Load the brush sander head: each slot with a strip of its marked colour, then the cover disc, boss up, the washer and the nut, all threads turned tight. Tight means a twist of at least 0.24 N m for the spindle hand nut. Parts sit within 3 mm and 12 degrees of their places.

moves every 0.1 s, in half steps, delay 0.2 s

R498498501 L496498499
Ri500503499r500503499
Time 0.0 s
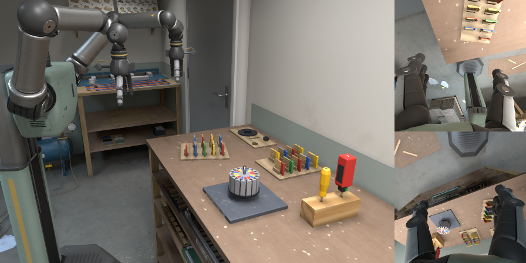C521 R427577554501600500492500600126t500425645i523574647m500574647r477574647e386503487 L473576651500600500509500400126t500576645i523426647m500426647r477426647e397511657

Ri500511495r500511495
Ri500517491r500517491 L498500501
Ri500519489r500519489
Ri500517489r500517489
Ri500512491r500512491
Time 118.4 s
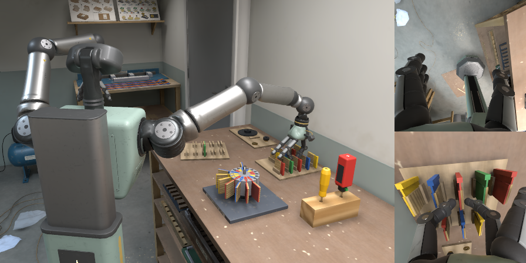C521 R609654576490599497408490463016t500483645i523603629m500516647r477603629e541567534 L368600642500600500599500488126t500576645i523426647m500426647r477426647e342534567

Rt500508500i500501499m500490498r500501499
hold
Rm500490498
Rt500505499m500492498
Rt500507498m500489496
Rt500509497m500488495
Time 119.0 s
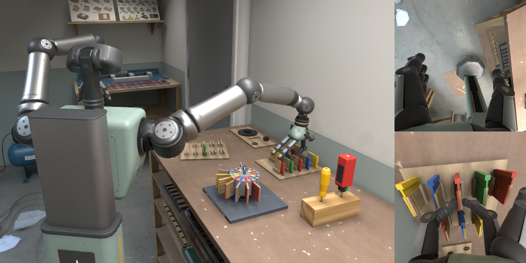C521 R609654576490599497408490463005t500488646i523604628m500510646r477604628e541567534 L368600642500600500599500488126t500576645i523426647m500426647r477426647e342534567

Rt500512496m500487494
Rt500514494
Rt500515493
hold
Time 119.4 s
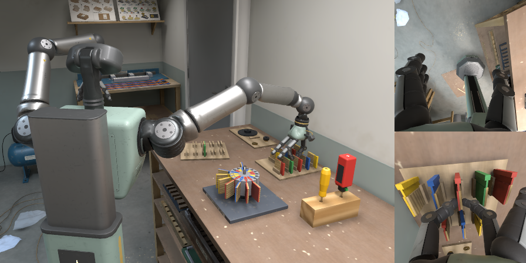C521 R609654577490599497408490463003t500489646i523604628m500509646r477604628e541567534 L368600642500600500599500488126t500576645i523426647m500426647r477426647e342534567

hold
R492486494
R492472494
R492446494
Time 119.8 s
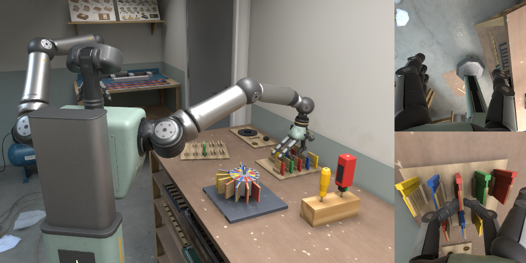C521 R609654576490599497408490463003t500490645i523604628m500511646r477604628e541567534 L368600642500600500599500488126t500576645i523426647m500426647r477426647e342534567

R492428494500502500500
R487414492500510500500
R482414485500520500500
R469422464502536499500
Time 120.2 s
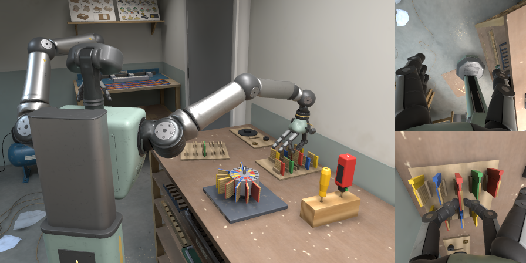C521 R608639576490599497407489465003t500490645i523604628m500511646r477604628e537561534 L368600642500600500599500488126t500576645i523426647m500426647r477426647e342534567

R453438442502548499500
R448458433502554499500e510476448
R449478430500556500500e521494438
R449488430498558501500e523498423
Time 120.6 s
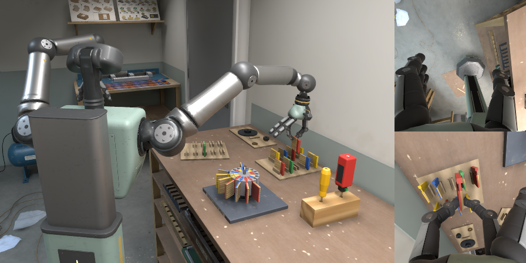C521 R602626568490600501401490491003t500491645i523604628m500511646r477604628e536548521 L368600642500600500599500488126t500576645i523426647m500426647r477426647e342534567

R447494431498558501500e518496414
R445496430498558501500e509498415
R446498432498558501500e500498424
R442500429498564501500e491496423
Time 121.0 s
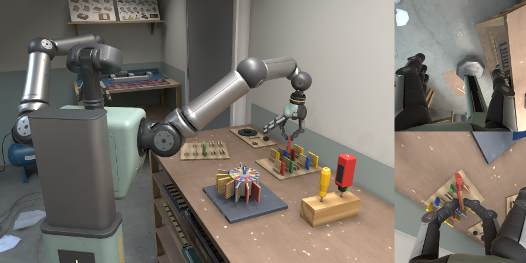C521 R592623555491600505406490532003t500491645i523604628m500511646r477604628e539545494 L368600642500600500599500488126t500576645i523426647m500426647r477426647e342534567

R439500424500568500500e480492420
R435500418500568500500e471494419
R430502412501564502500e467500420
R431504413499556503500e463500428
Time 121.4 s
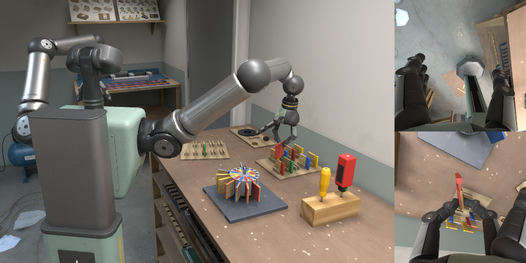C521 R581623540495600508431490572003t500491645i523604628m500511646r477604628e532543469 L368600642500600500599500488126t500576645i523426647m500426647r477426647e342535567

R442506429498538501500e473502450
R455510448498522501500e487508468
R473514469501510502500e506512492
R487514485
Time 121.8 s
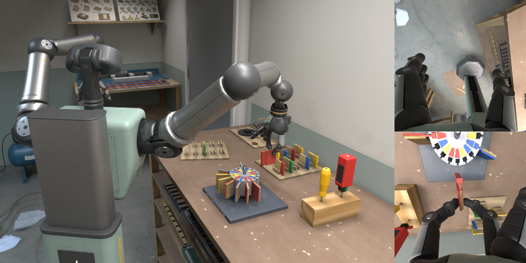C521 R567624523498600510462490592003t500491645i523604628m500511646r477604628e522544451 L368600641500600500599500488126t500576645i523426647m500426647r477426647e343535567

hold
hold
hold
hold
